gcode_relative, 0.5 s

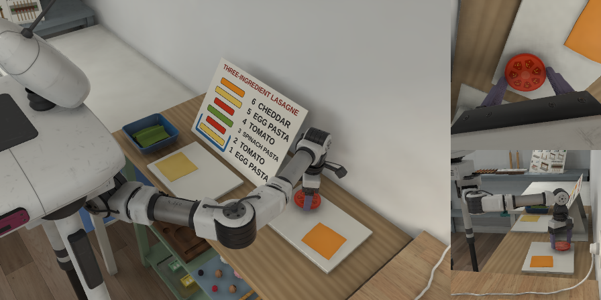R 772 -241 887, 1 -1 -100, -74 -68 0, 80. Camera 10 -772 1848, 48 59 -65, 78 -63 0

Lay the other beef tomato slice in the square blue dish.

G91 G1 X-55.9 Y30.7 Z59.0 A0.0 B0.0 C-4.4 S79.0
